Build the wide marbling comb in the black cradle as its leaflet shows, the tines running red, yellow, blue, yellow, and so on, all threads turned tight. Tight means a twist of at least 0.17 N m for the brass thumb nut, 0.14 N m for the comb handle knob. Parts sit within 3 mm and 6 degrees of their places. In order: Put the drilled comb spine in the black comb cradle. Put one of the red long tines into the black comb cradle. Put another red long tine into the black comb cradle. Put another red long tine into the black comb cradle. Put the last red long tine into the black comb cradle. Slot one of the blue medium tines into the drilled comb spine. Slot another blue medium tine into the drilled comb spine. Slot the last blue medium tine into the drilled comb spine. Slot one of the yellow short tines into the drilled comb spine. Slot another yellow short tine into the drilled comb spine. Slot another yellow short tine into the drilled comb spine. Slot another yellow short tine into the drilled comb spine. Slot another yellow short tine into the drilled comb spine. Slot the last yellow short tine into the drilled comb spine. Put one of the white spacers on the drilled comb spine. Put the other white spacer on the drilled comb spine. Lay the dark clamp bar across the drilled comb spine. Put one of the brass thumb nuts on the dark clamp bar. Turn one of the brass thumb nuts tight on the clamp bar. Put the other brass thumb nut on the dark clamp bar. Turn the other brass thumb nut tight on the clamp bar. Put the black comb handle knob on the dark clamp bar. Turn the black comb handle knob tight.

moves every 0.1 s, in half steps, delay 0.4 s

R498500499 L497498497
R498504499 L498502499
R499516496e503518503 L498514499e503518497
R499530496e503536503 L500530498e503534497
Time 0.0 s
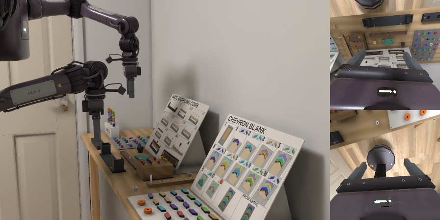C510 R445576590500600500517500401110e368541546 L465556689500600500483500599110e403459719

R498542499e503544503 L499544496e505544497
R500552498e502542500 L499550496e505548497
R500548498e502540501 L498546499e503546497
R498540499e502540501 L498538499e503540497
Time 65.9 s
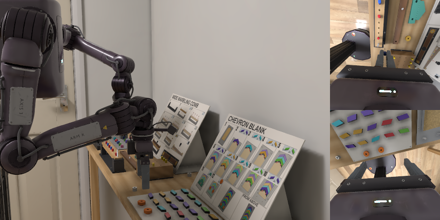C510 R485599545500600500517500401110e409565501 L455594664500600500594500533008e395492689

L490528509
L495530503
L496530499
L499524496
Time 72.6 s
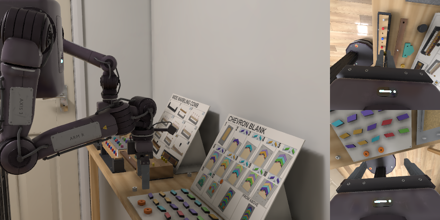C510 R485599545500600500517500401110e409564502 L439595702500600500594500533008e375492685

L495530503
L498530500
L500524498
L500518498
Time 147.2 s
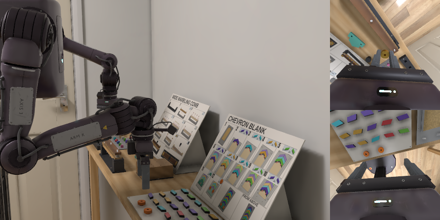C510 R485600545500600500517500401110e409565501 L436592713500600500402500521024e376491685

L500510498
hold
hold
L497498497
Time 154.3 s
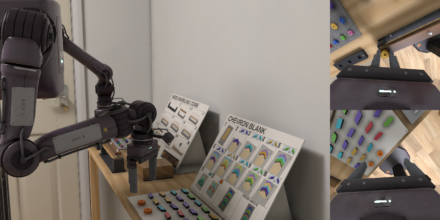C510 R486603545500600500458500409110e411565496 L433606717500600500459500409024e383488687

hold
hold
hold
L497496497500492500500
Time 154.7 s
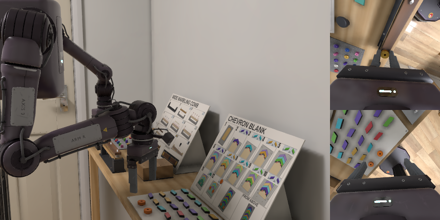C510 R486603545500600500458500409110e411565496 L433606716500600500421500439028e383488687

L497496497500452500500
L500498498502410500500
L500498498502394500500
L500498498500392498500
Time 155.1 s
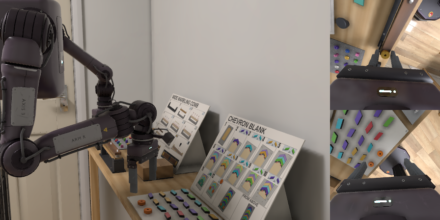C510 R486603545500600500458500409110e411565496 L433606716500600500426500433033e383488687

L498498499500390500500
L498498499500390500500e498510500
Re501500504 L499498496500392500500
L498496499500390500500
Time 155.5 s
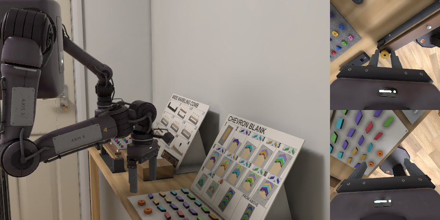C510 R486603545500600500458500409110e411565496 L433606717500600500498500400033e383488687

L498498499500390500500
L499500496500392500500e499506502
L500498498500390500500
L500496498500390500500
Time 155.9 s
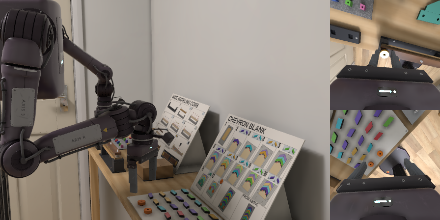C510 R486602545500600500458500409110e411565497 L433606717500600500566500425033e383488687

L498496499500392500500
L498498499500390500500
L498498499500390500500
L500498498500392500500
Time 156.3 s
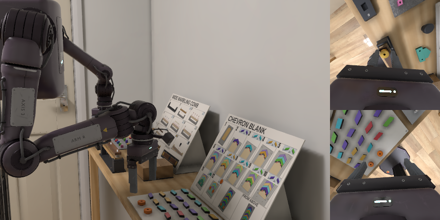C510 R486603545500600500458500409110e411565497 L433606716500600499600500510033e383489687

Re502498501 L500498498500392500500e498510500
L499498496500390500500
L500496498500390500500
L495498497500390502500
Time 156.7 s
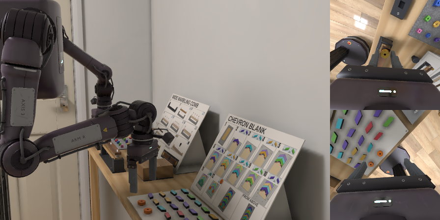C510 R486603545500600500458500409110e411565497 L433606717500600500559500581033e382489687

L498498499500390500500
L500498498500392500500
L498498499500390500500
L500498498500390498500
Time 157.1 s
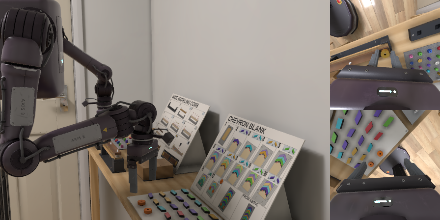C510 R486603545500600500458500409110e411565497 L433606717500600500478500598033e382490687

L498498499500392498500
L497498497500400500467
L497498497500438500500
L500498498500478500500
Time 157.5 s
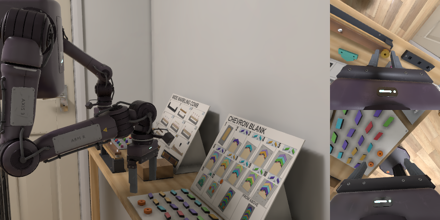C510 R486603545500600500458500409110e411565497 L433606717501600500418500557033e382490687

hold
hold
hold
L499496496500510500500
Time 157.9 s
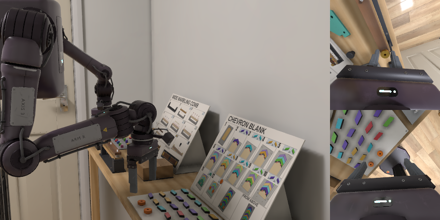C510 R486603545500600500458500409110e411565497 L433606717500600500401500511024e381490687

L499496496500550500500e502506501
L498498499500594500500
L498498499500612500500
L497496497500614500500
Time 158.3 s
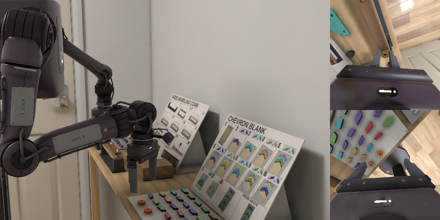C510 R486603545500600500458500409110e411565497 L433606717500600500401500514024e382490687

L499496496500616500500
L500498498500616500500
L500498498500616500500
L500498498502616500500
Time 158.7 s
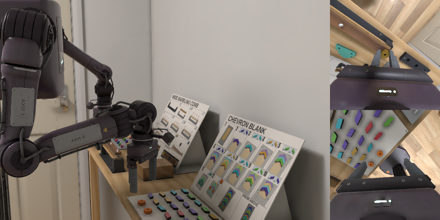C510 R486603545500600500458500409110e411565497 L433606717500600500450500587024e382490687

L497498497502616500500e500504500
L498496499500616500500
L500496498500616500500
L500498498500616500500
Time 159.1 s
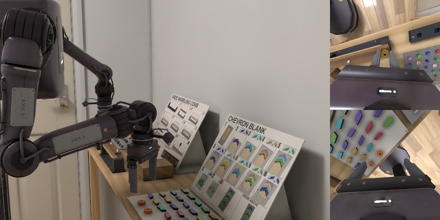C510 R486603545500600500458500409110e411565497 L433606717500600500526500597024e382489687

L499498496500616500500
L499498496501616498500
L498498499501616498500
L498496499500616500500
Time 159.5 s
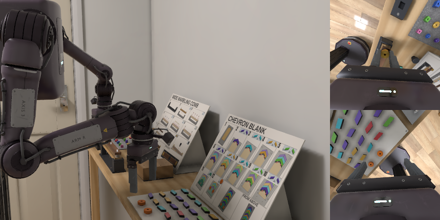C510 R486603545500600500458500409110e411566497 L433606717499600499595501530024e383489687

Re502498501 L500496498500616500500e502506501
L500498498500616500500
L500498498500614500500
L500498498500616498500
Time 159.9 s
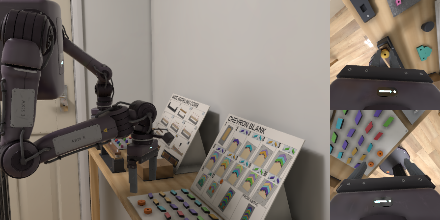C510 R486603545500600500458500409110e411566497 L432606717499600500583500444024e383488687

L500496498500616498500
L500496498500616500500
L500498498500616500500
L499498496500608500510
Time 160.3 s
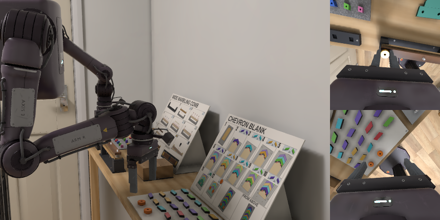C510 R486603545500600500458500409110e411565497 L433606717500600500508500400024e383488687

L499496496500566498509
L500496498500522498500
hold
L498498499
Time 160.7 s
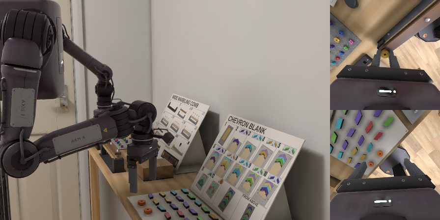C510 R486603545500600500458500409110e411565497 L433606717500600500433500425024e384488687

hold
hold
hold
L499498496500450500500
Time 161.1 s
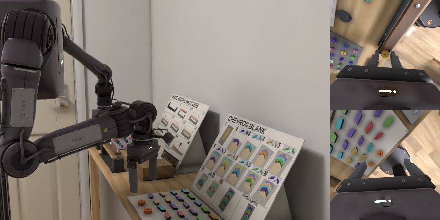C510 R486603545500600500458500409110e411565497 L433606717500600500430500428033e383487687

L499498496500402502500
L500496498500386502500
L500496498502384500500
L497498497502384500500
L497498497500384500500
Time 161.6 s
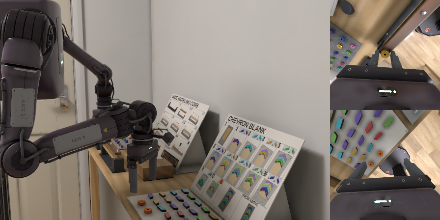C510 R486603545500600500458500409110e411566497 L433606717500600500472500404033e384488687

L498498499500384500500
L498498499500384500500
L498498499500386500500
L498498499500386500500
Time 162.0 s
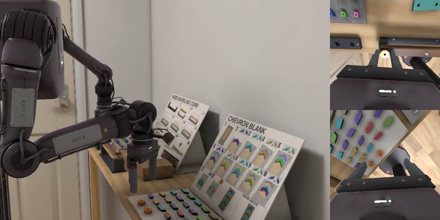C510 R486603545500600500458500409110e411566497 L433606717500600500558500418033e383488687

L499498496500384500500
L499498496500384500500e496508501
L500498498500384500500
L500498498500384500500
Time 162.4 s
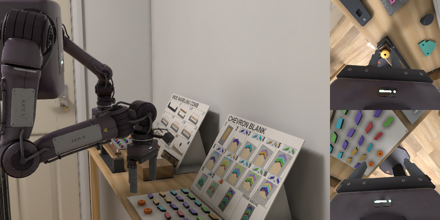C510 R486603545500600500458500409110e411566497 L433606717500600500600500493033e383488687

L498498499500384500500
L500498498500386500500
L500498498500386500500
L497498497500384500500
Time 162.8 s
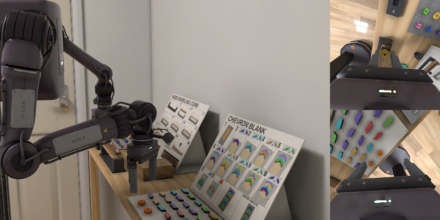C510 R486603545500600500458500409110e411566497 L433606717500600499567500574033e383489687

L497498497500384500500
L498498499500384500500
L498498499500384500500
L500498498500384500500
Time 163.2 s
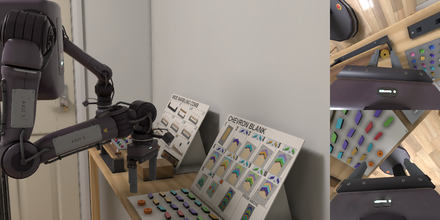C510 R486603545500600500458500409110e411566497 L433606717500600500496500600033e382489687

Re502498501 L500496498500384500500e498510500
L500496498500392500468
L500498498500434500500
L495500497500478500500
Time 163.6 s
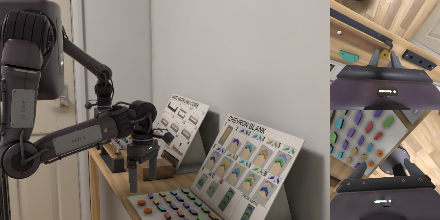C510 R486603545500600500458500409110e411566497 L433606717500600500420500559033e382489687

hold
hold
hold
hold
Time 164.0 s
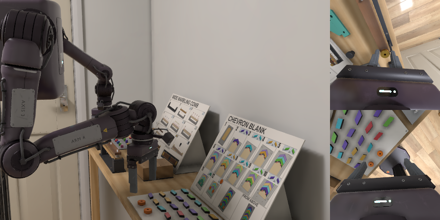C510 R486603545500600500458500409110e411566497 L433606717500600500401500511033e382490687

hold
hold
hold
L499498496500508500500
L499498496500550500500
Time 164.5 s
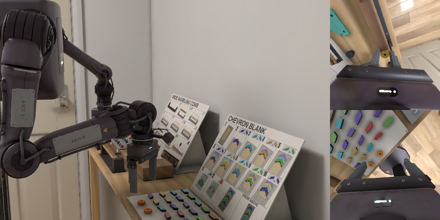C510 R486603545500600500458500409110e411566497 L433606717500600500401500512024e382490687

L500498498500594500500
L500498498500612500500
L498498499500616500500
L497498497500616500500
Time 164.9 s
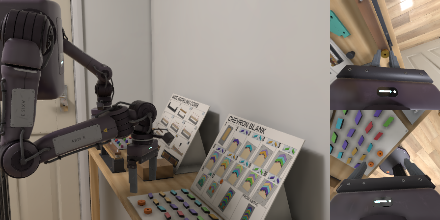C510 R486603545500600500458500409110e411566497 L433606717500600500407500538024e382490687

L497498497500616500500
L500498498500616500500
L500498498500614500500
L500498498500616498500
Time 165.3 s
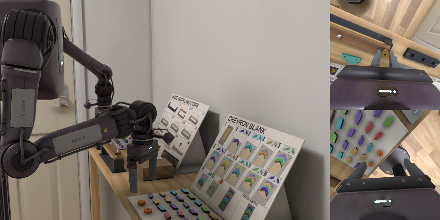C510 R486603545500600500458500409110e411566497 L433606717500600500461500592024e382489687

L498498499500616498500e498504500
Re502498501 L498498499500616500500
L498498499502616500500
L500498498502616500500
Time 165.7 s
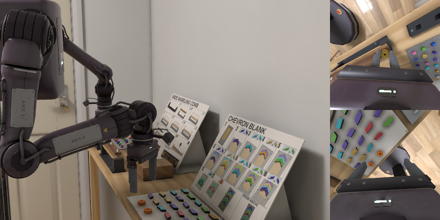C510 R486603545500600500458500409110e411566497 L433606717500600500547500588024e383488687

L499498496502616500500e498506500
L499498496500614500500
L500498498500616500500
L498498499500616500500
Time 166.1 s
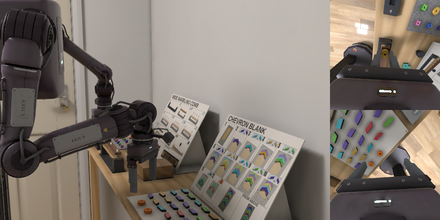C510 R486603545500600500458500409110e411565497 L433606717500600500600500507024e383488687

L500498498500616498500
L500498498500616498500
L500498498500616500500
L500498498500614500500
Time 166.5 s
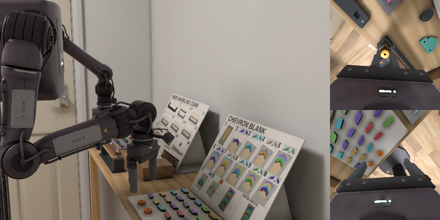C510 R486603545500600500458500409110e411566497 L433606717500600500569500427024e383488687

L500498498500616498500
L500498498500616498500
L500498498500608500510e499504502
L500498498500566500509
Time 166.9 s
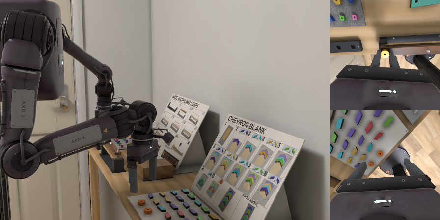C510 R486603545500600500458500409110e411566497 L433606717500600500486500401024e384487687

L500498498500522500500
hold
hold
hold
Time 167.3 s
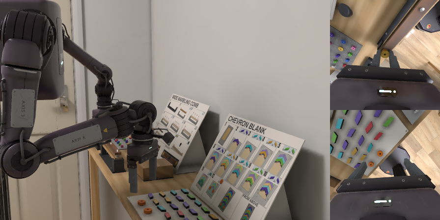C510 R486603545500600500458500409110e411566497 L433606717500600500430500428024e384487687

L497498497500492498500
L497498497500450498500
L497498497500406500500
L500498498500388500500
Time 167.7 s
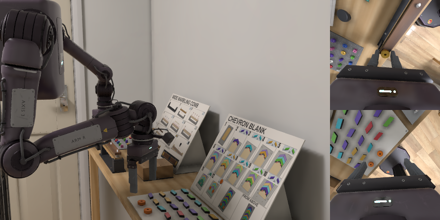C510 R486603545500600500458500409110e411566497 L433606717500600500431500428033e384488687

L500498498500384500500
L498496499500384500500
L498498499500384500500
L499498496500384500500
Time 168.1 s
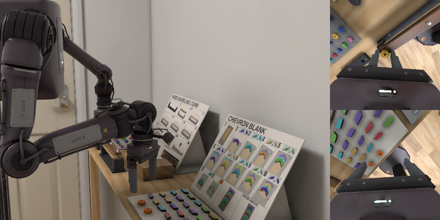C510 R486603545500600500458500409110e411566497 L433606717500600500494500400033e384487687

L499498496500384500500
L498498499500384500500
L498498499500384500500
L500496498500386500500e496510501
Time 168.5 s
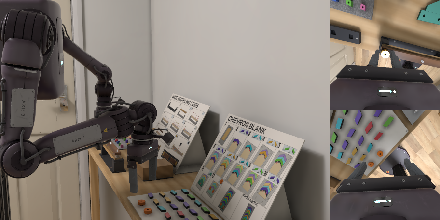C510 R486603545500600500458500409110e411566497 L433606717500600500566500425033e384488687

L500496498500386500500
L500498498500384500500
L495500497500384500500
L498498499500384500500
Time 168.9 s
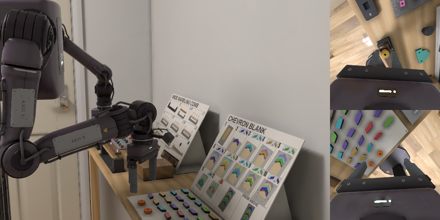C510 R486603545500600500458500409110e411566497 L433606717501600500599499515033e383488687

L500496498500384500500
L500498498500384500500
L497498497498384500500
L498498499498384500500
